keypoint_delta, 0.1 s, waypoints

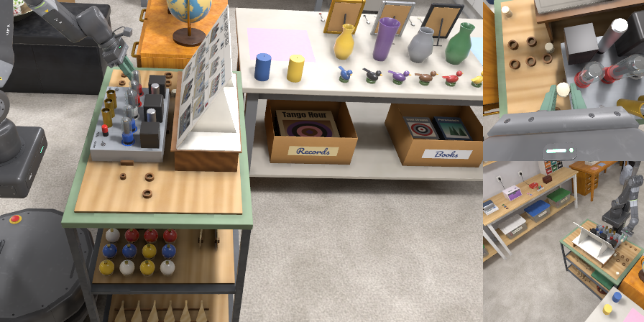R -320 955 1452, 50 86 -2, -4 0 -100, 26. Base. Camera 1068, 5 68 73, 100 -7 0

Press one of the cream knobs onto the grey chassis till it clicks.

R450498464497500495503500521 B500500500
